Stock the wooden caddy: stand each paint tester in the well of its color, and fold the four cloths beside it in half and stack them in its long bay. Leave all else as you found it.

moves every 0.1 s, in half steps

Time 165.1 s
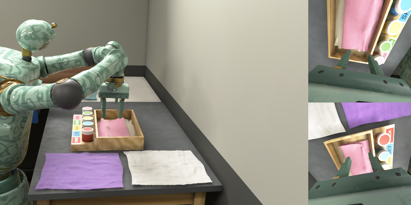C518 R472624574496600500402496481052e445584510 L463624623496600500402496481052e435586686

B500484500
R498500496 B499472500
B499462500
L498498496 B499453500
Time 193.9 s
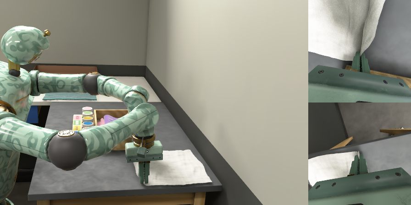C518 R506652503505600500402505481003e460600446 L498651552504600501402504481003e450600607

hold
hold
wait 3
R502498500 L502496500502500498500
R502492500 L502490500
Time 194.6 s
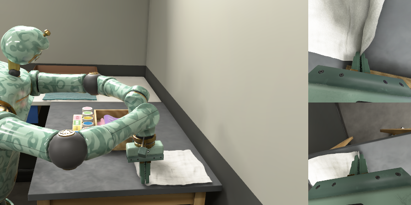C518 R507652503505600500402505481003e460600446 L499651552504600500402504481003e450599607

R500482500502500498500 L500482500500500498500
R498472500 L496474500500500496500
R498466500500500496500 L496466500500500496500
R500462500500500494500 L498462500500500496500
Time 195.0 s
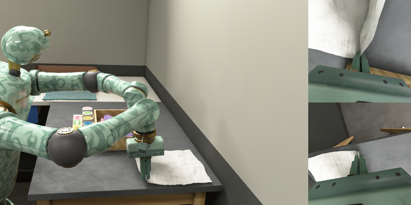C518 R507647504506600501402506481003e460597445 L499646552507600501402507481003e450596607

R500456500500502492500 L498456502500500494500
R498448500503500490500 L498450500503500490500
R498442500503500488500 L498442500503500486500
R496436500503500486500 L496436500503500484500
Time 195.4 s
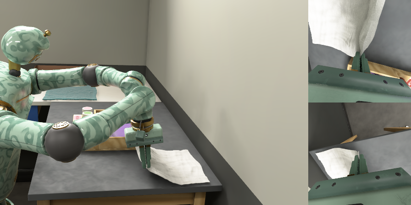C518 R507637504513599503403514481003e458593444 L499636552513599502403514481003e449590609

R496432500503500482500 L496430500505500482500
R496428500503500480500 L496428500505500480500
R496426500503500478500 L496426500505500480500
R496424500505500478500 L496426500503500478500
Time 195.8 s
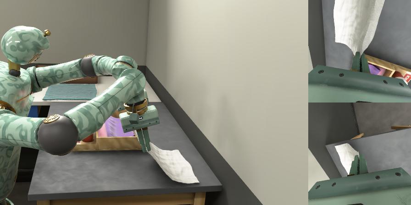C518 R507624503525597505405525481003e455588441 L498624552525597505405526482003e447581610

R494426500505500476500 L494426500505500476500
R492428498505500474500 L492428498505500476500
R490428497503500474500 L490428497505500474500
R490428499505500474500 L490428499505500472500
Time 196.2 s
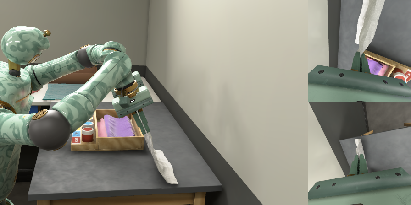C518 R505607503544590509412544483003e451584438 L497607551544590508412544483003e443571611

R490428499505500472500 L490430499505500472500
R488430497505500472500 L488430499505500474500
R486430499505500474500 L486430499505500474500
R484430503503500478500 L484430501505500476500
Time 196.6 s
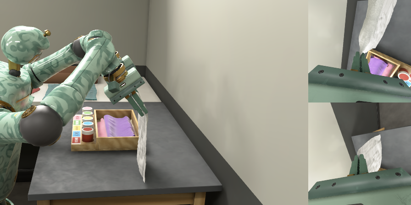C518 R503592503560579512422561485003e447581436 L495592551560579512422561485003e438562612

R480430507503500480500 L480430507503500480500
R475434513503500484500 L475434513503500484500
R471446523503500488500 L471446523503500490500
R470460535 L470460535502500494500
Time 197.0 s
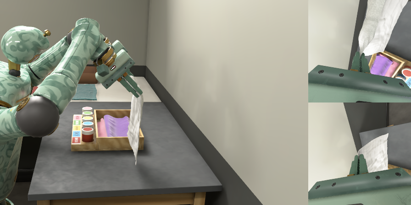C518 R499580505568572513430570486003e446575437 L491580553569572513430570487003e432555614

R471476551 L471476549e485494551
R471488561 L471488561e487500559
R471494567500500502500 L471496565500500504500
R469494566500500502500 L469494564
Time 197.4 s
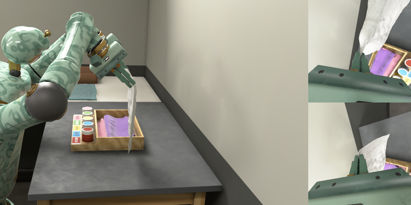C518 R493576517569571513430570486003e449568445 L484575566570571513431571487003e429554626

R469494566500500502500 L469494566500498504500
R471496567500500504500 L471496567498498504500
R471496567 L471496567498500504500
R469496566500500502500 L471496567500500504500
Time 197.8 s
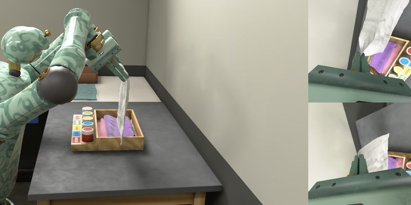C518 R487575529567573513429569486003e452562457 L479575578568572513429569486003e424555640

R469496566500500502500 L469496564500500504500
R469498566500498504500 L469496564500500504500
R471498567500498504500 L471496567500500504500
R471498567500500504500 L471498567500498504500
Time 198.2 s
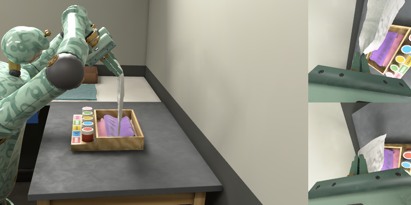C518 R480575545565575513427567486003e454556470 L472574593566574512427567486003e416557652

R473500567500500504500 L471500567500498504500
R473500567500500504500 L473500567500500506500
R475502563e501492564 L475500563
R477502557500500502500e501496560 L477500559500500504500
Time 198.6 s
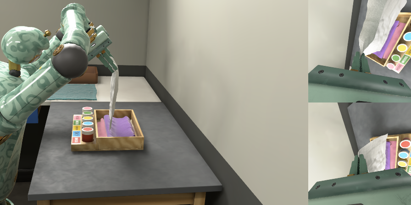C518 R475575557563576512425564486003e454553485 L467574606564576512425565485003e408561662

R479502551500500504500 L477502551500500504500
R480500545 L480500545500500504500
R482500539500498502500 L484500539
R486500533500498502500 L486500533500498502500
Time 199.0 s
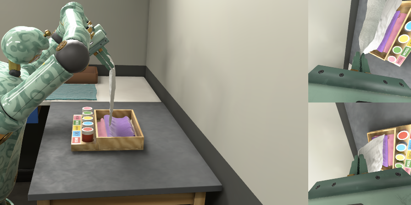C518 R471575569562578512423563485003e453552495 L462575617562578512424563485003e401565669

R489500525 L489500525
R491498520 L491500520500500502500
R491498516 L493500514
R495498510 L493498510
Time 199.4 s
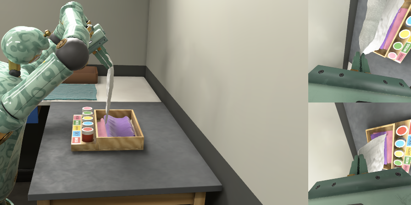C518 R469575574561578512423562485003e451551500 L461575622561579511423562485003e398567671

R498500504 L496498506
hold
hold
R498498500500500502500
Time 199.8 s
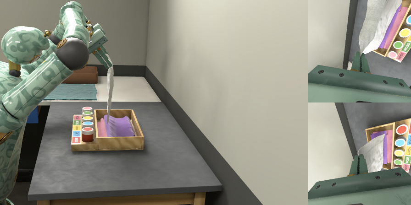C518 R469575574561578512423562485003e451551500 L460575623561579512423562485003e397567672

hold
hold
hold
hold
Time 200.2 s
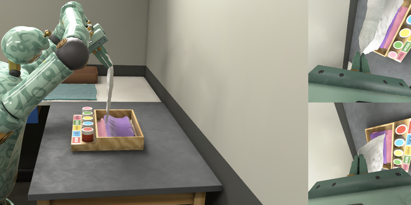C518 R469575574560579512422561485003e451551500 L460575623561579512423562485003e397567672

hold
R496504498 L496502498500500502500
R494508498500500502500 L494508496500500504500
R494512496500500506500 L492512496500500506500
R492516494498500508500 L490516495498500506500
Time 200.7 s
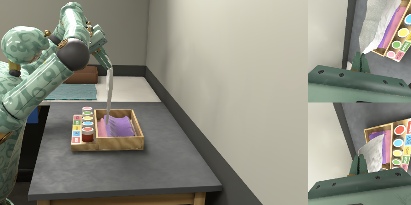C518 R468577574559580512421560485003e452552500 L459577622559580512421560485003e398567672

R490522493497500510500 L488520493498500508500
R490528495497500512500 L488526493497500512500
R494534498497500514500 L492532496497500514500
R498538498497500514500 L498538498497500516500
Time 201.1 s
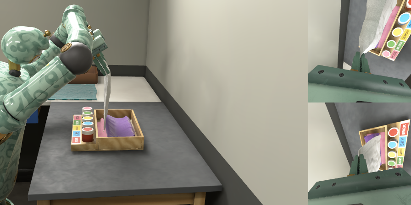C518 R466583573552585510417553484003e455555500 L457582621552585510417553484003e399569672

R508536500497500516500 L506538502497500516500
R516534503497500516500 L514534503497500516500
R524530505497500514500 L522532503497500514500
R526530505497500510500 L526530505497500512500
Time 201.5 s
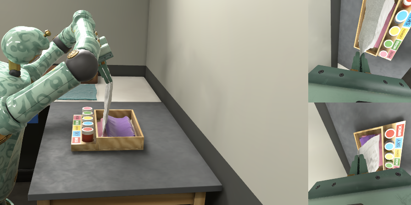C518 R469589573543590508412544483003e458559501 L460589622543590508412544483003e402571672

R526528503497500510500 L528528505497500510500
R526528503499500510500e518528507 L528528505497500510500
R526528505499500510500e518530507 L526528505499500510500
R528528505497500510500 L526528505499500510500
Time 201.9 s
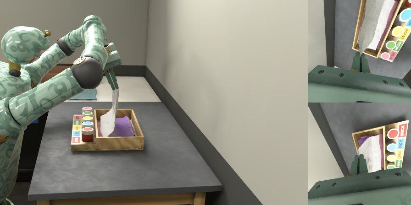C518 R475596575535593507408536482003e462565502 L466596623535593507408536482003e406574671

R526526505497500510500 L526526505497500510500
R526528503497500510500 L526528505497500510500
R526528503497500510500 L526528505497500510500
R528528503499500510500 L526528503497500510500
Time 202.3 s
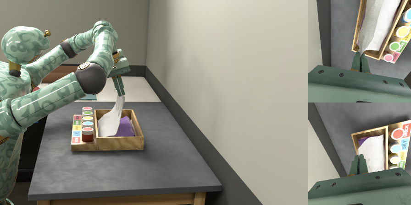C518 R481603576528596505406528481003e464569504 L472602624528596505406528482003e410576670

R526526505499500510500 L526528505498500508500
R526528503498500508500 L528528505500500508500
R526528505498500508500 L528526505500500508500
R526528505500500508500 L526526503500500508500
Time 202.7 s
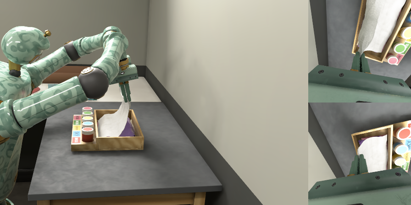C518 R487609577521598504404522481003e465573506 L478608625521598504404521481003e415578668

R524526503500500508500 L524526505498500508500
R524524503498500508500 L522524505498500508500
R520520503498500506500 L520522505500500506500
R518516503500500506500 L518518503500500504500
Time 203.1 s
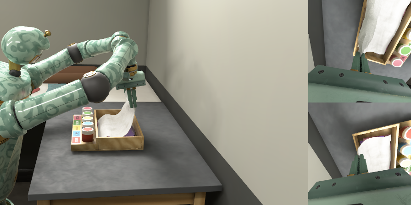C518 R492614578516599503403516481003e466577508 L482613626516599503403516481003e419580666

R514514501500500504500 L514514501500500504500
R510512501500500504500 L510510503500500504500
R506508500 L506506502
R504502500 L504504500
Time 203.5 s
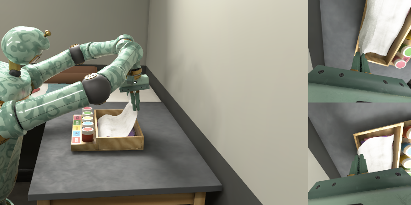C518 R495617578512599503403513481003e466579510 L486617627512599503403513481003e421581664

R500500500
hold
hold
hold
R494500500500500502500 L494500500500500502500
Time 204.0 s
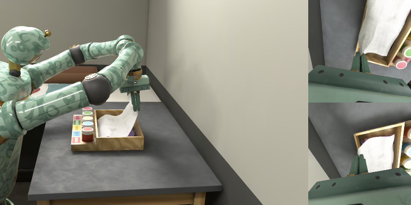C518 R495617579513599503403513481003e466579510 L486617627513599503403513481003e421581664

R490500497 L490502497
R484502497 L484504497
R480504495 L478504495
R474506495498502502500 L474506495498500502500
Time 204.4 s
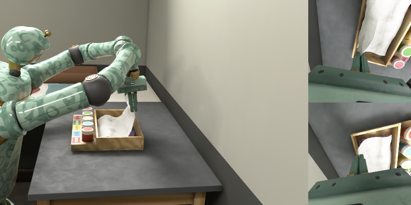C518 R492618578512599503403512481003e467579509 L483618626512599503403512481003e420581665

R470508494498500504500 L470510494
R466512494 L468514494
R464516494500500502500 L466516494500500502500
R466520494e511524491 L466518492500500504500
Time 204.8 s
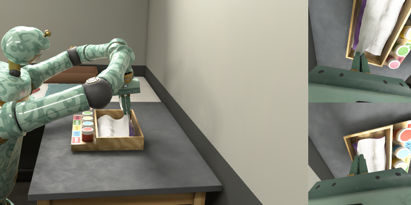C518 R485621577510599502402511481003e468580506 L476621625510599502402511481003e417584669

R468522494500500504500e509522488 L468520492
R468524494e508522492 L470522494
R468522494e507518490 L470522494500500502500
R470524494500500502500 L470524494
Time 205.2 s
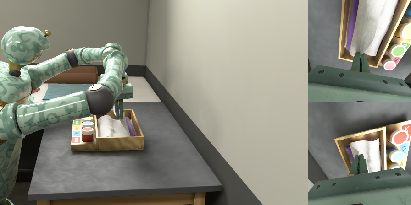C518 R479626576509600502402509481003e470585504 L470626624509600502402509481003e414586671

R472524495 L472526493500500502500
R470528494500500502500 L472526495
R472528495498500502500 L472526495498500504500
R474528495 L472526495e488508509
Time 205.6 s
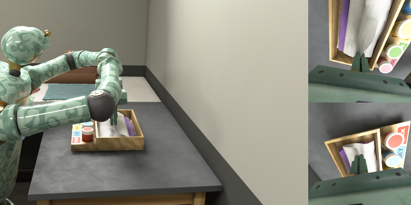C518 R474631575508600501402508481003e471589503 L465631623508600501402508481003e412590674

R474528495500500502500 L474526495
R476524495 L476522495
R478520495500500502500 L480520495
R482518497 L484518497
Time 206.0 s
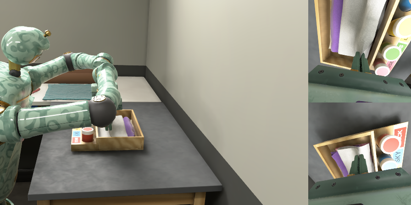C518 R469637574507600501402507481003e472593502 L460636622507600501402507481003e410592675

R486514497 L486514497
R490510497 L490508497
R494506498 L494504498
R496502500 L496502500
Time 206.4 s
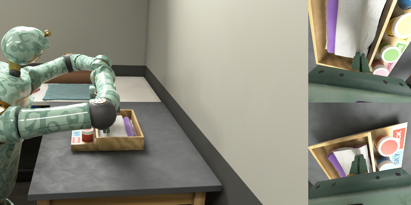C518 R467639573507600501402507481003e472595502 L458639621507600501402507481003e409593676

hold
L498500500
hold
R500498500500500500511 L498500498500500500511
L498498500
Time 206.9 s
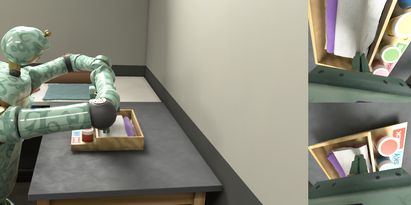C518 R467639573507600501402507481012e472595502 L458639621507600501402507481004e409593676

L500498500
R498500498 L500498500
R498500498500500500512 L498498500500500500512
L498498500
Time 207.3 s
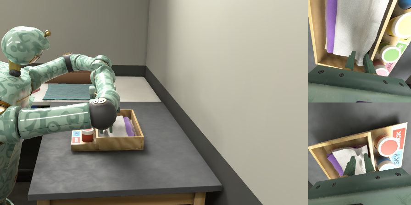C518 R467639573507600501402507481026e472595502 L458639622507600501402507481026e409593676

R498498500500500500508 L498498500500500500508
hold
R500496500 L500496498
R500492500 L500492498
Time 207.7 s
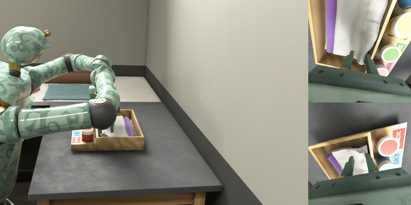C518 R467639573507600501402507481034e472595502 L458639622507600501402507481034e409593676

R498488500 L498488500
R498480500 L498480500
R498472500500500498506 L498472500500500500506
R498458500 L498458498502500498500
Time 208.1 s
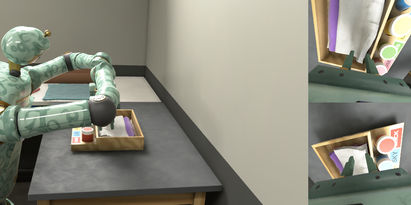C518 R467635573507600501402507481039e472592502 L458635622507600501402507481037e409591676

R498446500502500496511 L498446500502500496513
R496436498502500494500 L496436500500500494500
R494430498502500492508 L494430498500500492508
R492428500503500488500e486454503 L492428498503500488500
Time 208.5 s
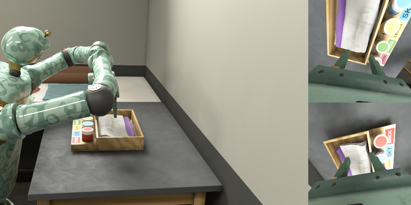C518 R466623573511599502402511481058e470583502 L458623622511599502402511481058e408586675

R490430497503500486500 L490428497503500486500
R488434497503500486500 L490434497503500486500
R488440497503500486500 L490442497503500486500
R490450499501500488500 L490452497503500488500
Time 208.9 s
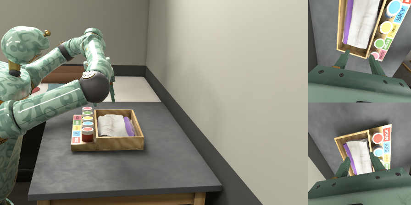C518 R464609573521598505404521481058e466573502 L456609621521598504404521481058e405579674

R492462498501500490503 L490462497503500490500
R494474498500500492500 L494474500502500492500
R496484498502500494500 L498482498
R498492500 L498492500500500498500
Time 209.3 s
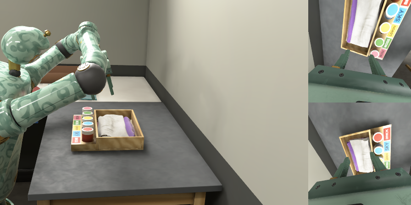C518 R463604572526596505405527481061e464569502 L455603621526596505405527482058e403577674

hold
hold
hold
hold
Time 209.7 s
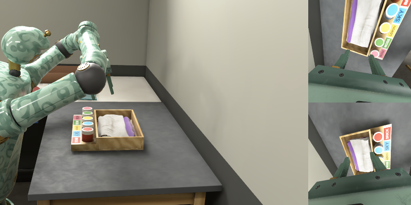C518 R463603572527596505406527482061e464568501 L455603621527596505406527482058e403577674

hold
hold
hold
hold
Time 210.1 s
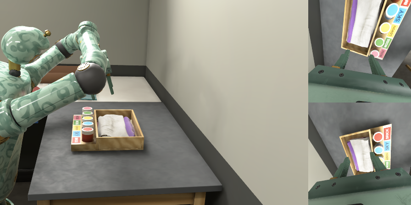C518 R463603572527596505406527482061e464568501 L455603621527596505406527482058e403577674

hold
hold
hold
hold
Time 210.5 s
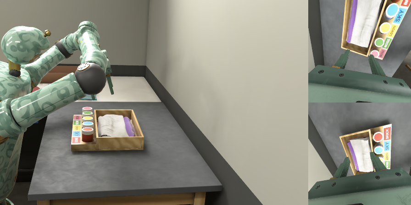C518 R463603572527596505406527482061e464568501 L455603621527596505406527482058e403577674

done
